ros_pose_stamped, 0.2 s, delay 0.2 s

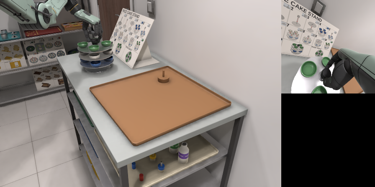R 679 356 178, 0 0 -100, 64 -77 0, 19, tips 13 29 149, 25 80 150, 8 54 84, -13 50 74. Base. Camera -34 -709 562, 61 61 -51, 69 -72 -3
pose: {position: {x: 0.6788, y: 0.3558, z: 0.1785}, orientation: {x: -0.941, y: -0.338, z: -0.003, w: 0.000}}
gripper: {position: 0.0189}
thumb: {thumb_x: 0.0126, thumb_y: 0.0292, thumb_z: 0.1489}
index: {index_x: 0.0248, index_y: 0.0802, index_z: 0.1503}
middle: {middle_x: 0.0082, middle_y: 0.0542, middle_z: 0.0843}
ring: {ring_x: -0.0133, ring_y: 0.0497, ring_z: 0.0743}
base: {forward: 0.0000, left: 0.0000, turn_left: 0.000}

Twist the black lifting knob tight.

pose: {position: {x: 0.6791, y: 0.3566, z: 0.1791}, orientation: {x: -0.941, y: -0.337, z: -0.002, w: 0.001}}
gripper: {position: 0.0248}
thumb: {thumb_x: 0.0193, thumb_y: 0.0244, thumb_z: 0.1488}
index: {index_x: 0.0198, index_y: 0.0856, index_z: 0.1502}
middle: {middle_x: 0.0082, middle_y: 0.0542, middle_z: 0.0844}
ring: {ring_x: -0.0133, ring_y: 0.0497, ring_z: 0.0745}
